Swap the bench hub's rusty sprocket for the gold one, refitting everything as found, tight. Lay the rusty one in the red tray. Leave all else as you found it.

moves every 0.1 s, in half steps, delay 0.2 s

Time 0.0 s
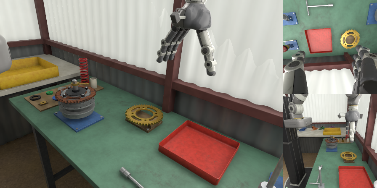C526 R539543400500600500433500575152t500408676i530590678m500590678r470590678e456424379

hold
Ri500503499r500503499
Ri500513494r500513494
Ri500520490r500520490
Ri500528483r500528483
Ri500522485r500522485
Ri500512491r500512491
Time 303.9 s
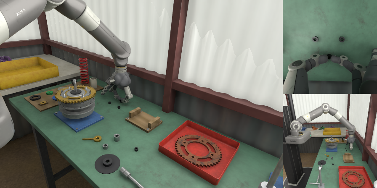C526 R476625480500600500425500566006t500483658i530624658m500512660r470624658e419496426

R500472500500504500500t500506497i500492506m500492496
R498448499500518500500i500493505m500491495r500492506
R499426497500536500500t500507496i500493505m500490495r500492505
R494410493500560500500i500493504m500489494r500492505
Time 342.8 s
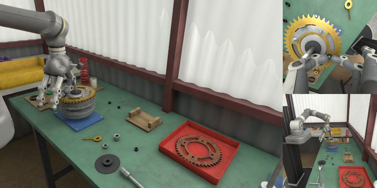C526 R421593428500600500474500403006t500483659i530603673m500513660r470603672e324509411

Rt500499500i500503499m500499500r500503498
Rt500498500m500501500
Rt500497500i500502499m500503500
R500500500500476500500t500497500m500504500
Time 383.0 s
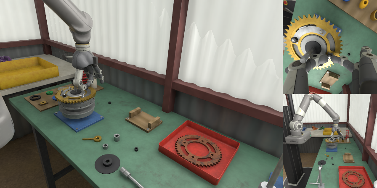C526 R439593449500600500526500597006t500483658i530605672m500513660r470599674e386458397

R500502500500490500500t500498500m500502500r500503498
R500502500500478500500t500496500m500503500
R500500500500444500500t500497500i500502499
R500500500500408500500i500502499m500503500r500502499
R498500499500394500500t500501500i500509493r500511493e529490482
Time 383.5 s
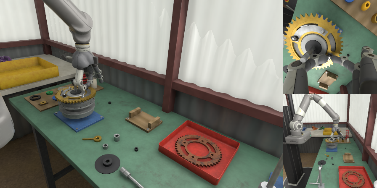C526 R439593449500600500521500598008t500482658i530606672m500514660r470602672e386458397

R498498499500392500500t500501500i500512491m500501500r500516490
R498498499500392500500i500510493r500516489
R501500498500392500500i500511492r500511492e528494485
R501502498499392502500
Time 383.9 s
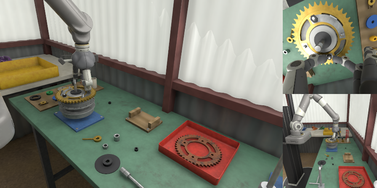C526 R438593449500600500445500583013t500481658i530613667m500517660r470612667e393456393

R500500500499392502500i500505495r500503497
R501498498500392500500e522496488
R501500498502400501500r500502498
R498500499500440500500i500501499r500503497
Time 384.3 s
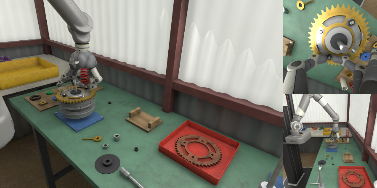C526 R439593449500600500401500515013t500481658i530622659m500517660r470623659e400455390

R500500500500480500500i500501499r500503497
R500500500r500505496
Rr500503497
hold
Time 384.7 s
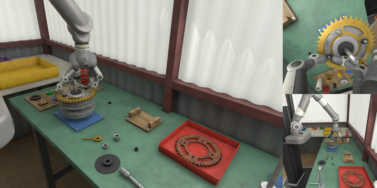C526 R439593449500600500406500467013t500481658i530624657m500517660r470620661e402454388

Rr500505496
Rt500505500m500495500r500505495
R500500500500502500500
R500500500500506500500t500505500m500495500
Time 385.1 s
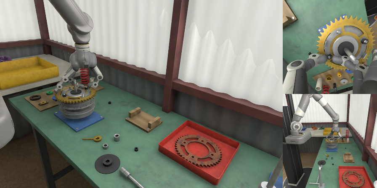C526 R439593449500600500406500467013t500481658i530624657m500517660r470621661e403454388

R498500499500512500500t500500499m500499500r500504496
R498502499500536500500t500502498i500498502m500495497r500504497
R498502499500576500500i500497503r500502498
R499502502500600500500t500504498i500496504r500500499e472504515
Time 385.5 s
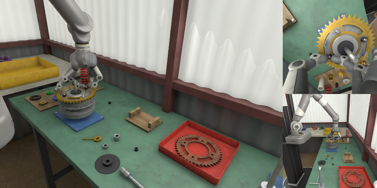C526 R439592449500600500403500475007t500483658i530624657m500513660r470620661e402454388

R499502502500606500500i500494505m500495498r500498502
R499500502500608500500i500492506m500494498r500493506
R500500500500608500500t500505498i500492506m500493497r500492506
R502502501500608500500t500505497i500492505r500496503e468508519
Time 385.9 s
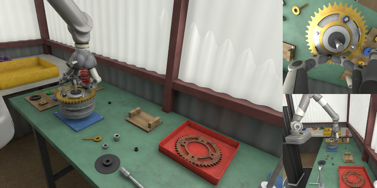C526 R439593449500600500412500548007t500483658i530619662m500513660r470621661e397455391

R502502501500608500500t500506497i500493505m500491496
R502502501500608500500i500494504m500490495r500503497
R502502501500608500500t500507496i500495504r500502498e464512520
R502502501500582500500i500495503m500489494r500502499
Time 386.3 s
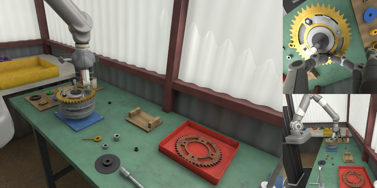C526 R439593449500600500477500597006t500483658i530610668m500513660r470611668e391457394

R500502500500538500500t500508496i500495503m500488494r500503498
Rm500488493r500503498
R500502500501500498500t500509495i500496502m500487493r500501499
Ri500495502m500486492r500499500
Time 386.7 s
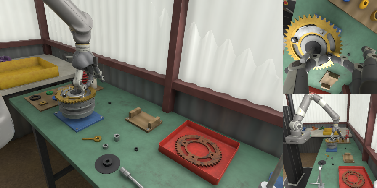C526 R439593449500600500526500597006t500483658i530604672m500513660r470610669e386458397

R500502500500498500500
Rt500505497i500499500m500492496r500502499
Rt500500501i500504499m500499500r500505497
R500502500500494500500t500498500m500501500
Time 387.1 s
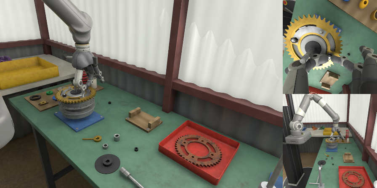C526 R439593449500600500526500597006t500483658i530599674m500513660r470605672e385458397

R500502500500486500500t500497500i500502499m500503500
R500502500500460500500t500497500
R500500500500424500500
R500498500500400500500i500504497m500502500r500503498
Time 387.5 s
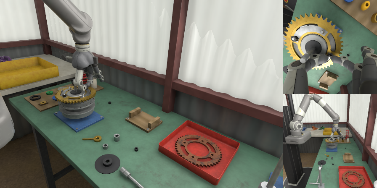C526 R439593449500600500517500598010t500482658i530602673m500515660r470610669e386458397

R500498500500392500500i500513492r500508494e528490484
R498500499500392500500i500517489r500511491
R498500499500392500500i500515490r500510492
R501502498500392500500t500501500r500505495
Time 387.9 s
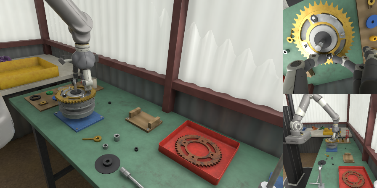C526 R439593449500600500445500583013t500480658i530610668m500517660r470615666e392456394

R501502498499392502500r500505496e524496488
R499500497499392502500i500502498r500504497
R500498500500392500500i500502498
R500500500500418500500r500501499
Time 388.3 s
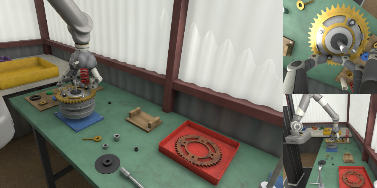C526 R438593449500600500401500515013t500481658i530622660m500517660r470622659e399455390

R500500500500462500500i500502498r500501499
R500500500r500502498
Ri500501499r500503497
hold
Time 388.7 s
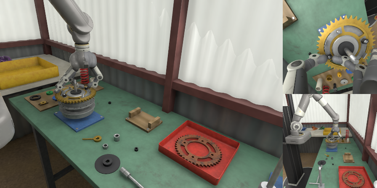C526 R439593449500600500406500466012t500481658i530624658m500517660r470622659e403454388

Rt500505500m500495500
Rr500503497
R501500498500506500500t500501500m500495500
R498500499500512500500m500499499
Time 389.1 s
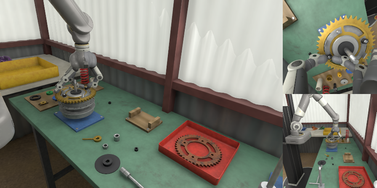C526 R439593449500600500406500467009t500483658i530624657m500515660r470622660e403454388

R498502499500536500500t500503498i500498502m500495497r500502498
R500502500500576500500i500495504r500500499e480502511
R500500500500600500500i500493506r500499501
R500500500500608500500t500504498i500493505m500495498r500499501
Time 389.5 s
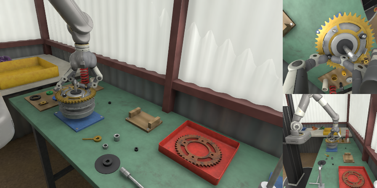C526 R439593449500600500401500489007t500483658i530623658m500513660r470621661e402454388

R500500500500608500500i500493506m500494497r500499500e472506516
R500500500500608500500t500505497i500493505m500493496r500498501
R500502500500608500500i500494504m500492496r500498502
R502502501500608500500t500506497i500498502m500491496r500493505e469510518
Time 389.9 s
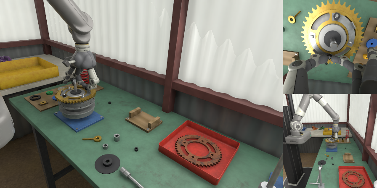C526 R439593449500600500424500565006t500483658i530616665m500513660r470617663e396455392

R502502501500608500500i500496503m500490495r500492505
R502502501501608498500
R502502501501582498500t500507496i500498501m500489494r500494504e470510516
R500500500500538500500t500508496i500499501m500488494r500493504
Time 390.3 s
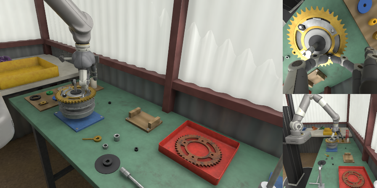C526 R439593449500600500498500600006t500483658i530610669m500513660r470610668e390457395

Ri500498501m500487493r500492504
hold
Rt500509495i500499501m500486492r500495503
Rt500508495i500497501r500496502
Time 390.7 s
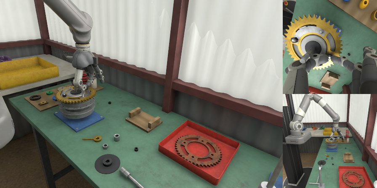C526 R439593449500600500526500597006t500483658i530607671m500513660r470601673e386458397

Rt500504498i500498501m500494497r500499501
Rt500499500i500499500m500501500r500502499
R500502500500498500500t500498500i500502499m500502500
R500502500500496500500t500496500i500502499m500504500
R500500500500470500500t500497500m500503500r500501499
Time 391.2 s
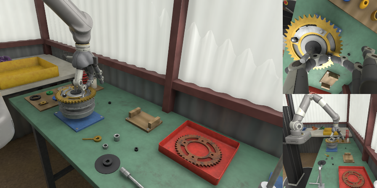C526 R439593449500600500525500597006t500483658i530605672m500513660r470599674e386458397

R500500500500432500500i500504498m500502500r500505497
R501500498500410500500i500510493r500514491
R501498498502404501500t500501500i500511492r500518489e526490485
R498498499502406501500i500510491r500517489
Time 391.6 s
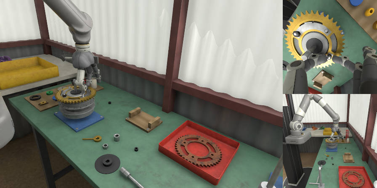C526 R439593449500600500499500600013t500480658i530608670m500516660r470601673e389458396

R498500499500406500500i500510492r500511492
R500502500500434500500i500509492
R502502501500474500500i500507494r500502498
R500500500
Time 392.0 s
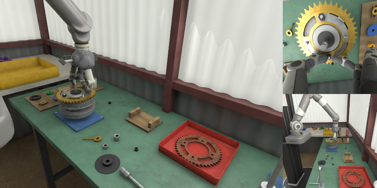C526 R438593449500600500432500573012t500481658i530617664m500517660r470622660e394455392

Ri500504496
Rt500502500m500498500r500503497
Rt500505500m500495500
hold
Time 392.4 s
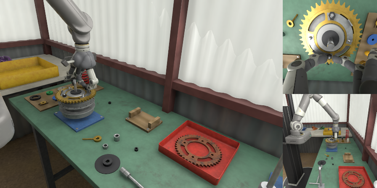C526 R439593449500600500424500565012t500481658i530622659m500517660r470621660e395455392

R500500500500502500500t500505500m500495500
R498502499500504500500t500501499m500498499
R497502501500530500500t500504497i500502498m500493496r500501499
R499502502500568500500t500507495i500498501m500488493r500497502
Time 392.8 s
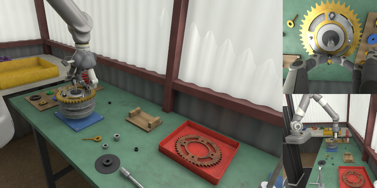C526 R439593449500600500425500566007t500484659i530620661m500514661r470621660e395455392

R500502500500592500500t500506495i500496503m500490494r500495504e473510517
R500502500500598500500t500507495i500496503m500489494r500495504
R500502500500598500500t500508495i500498501m500488493r500497502
R503502499500596500500i500499501r500498501e469512518
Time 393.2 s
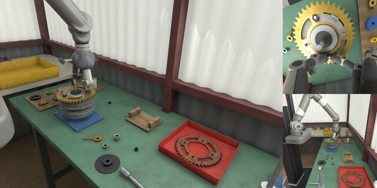C526 R439593449500600500459500591007t500483659i530615666m500513660r470615665e392456394

R502502501500566500500t500509494m500486492r500499501
R500502500500528500500t500510494i500501499r500501500
hold
Ri500499501r500500499
